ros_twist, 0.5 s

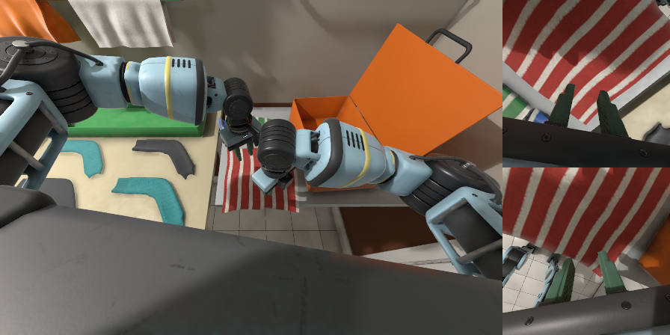R 409 -21 859, 9 -8 -99, 77 -63 12, 34. L 512 88 859, 0 -6 -100, -64 77 -5, 32. Base. Head 9 57. Camera 179 11 1307, 53 9 -84, 16 -99 0

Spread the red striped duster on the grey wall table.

right_twist: {linear: {x: 0.001, y: 0.037, z: -0.028}, angular: {x: 0.09, y: 0.05, z: -0.63}}
right_gripper: {position: 0.034}
left_twist: {linear: {x: 0.056, y: -0.039, z: -0.040}, angular: {x: 0.06, y: 0.00, z: -0.46}}
left_gripper: {position: 0.032}
cmd_vel: {linear: {x: 0.000, y: 0.000}, angular: {z: 0.000}}
head: {pan: 0.00, tilt: 0.00}
